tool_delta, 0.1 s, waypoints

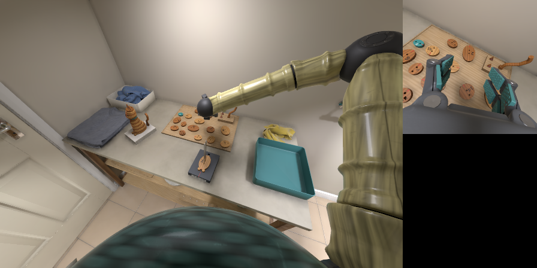R 43 508 666, 9 67 74, 99 0 -12, 77. Base. Head 4 46. Camera 656, 0 72 69, 100 0 0

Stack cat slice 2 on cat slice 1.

R517499549501501500500 B500500500 E498499
